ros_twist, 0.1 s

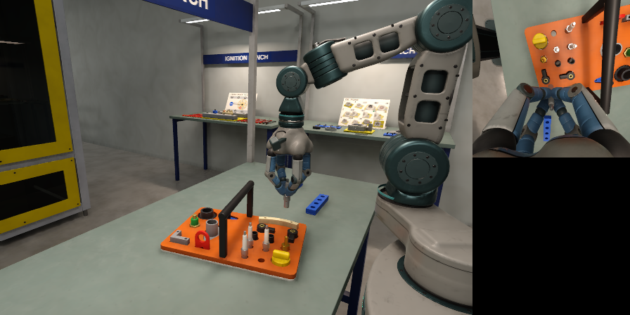R 402 -76 154, 0 -1 -100, 76 -65 1, 5, tips 0 -12 157, 11 0 157, 0 12 157, -13 0 157. Base. Camera 131 551 413, 55 -80 -26, -82 -57 1

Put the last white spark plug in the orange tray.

twist: {linear: {x: -0.001, y: 0.269, z: 0.002}, angular: {x: -0.04, y: 0.04, z: -0.19}}
gripper: {position: 0.000}
thumb: {thumb_x: 0.000, thumb_y: 0.000, thumb_z: 0.000}
index: {index_x: 0.000, index_y: 0.000, index_z: 0.000}
middle: {middle_x: 0.000, middle_y: 0.000, middle_z: 0.000}
ring: {ring_x: 0.000, ring_y: 0.000, ring_z: 0.000}
cmd_vel: {linear: {x: 0.000, y: 0.000}, angular: {z: 0.00}}
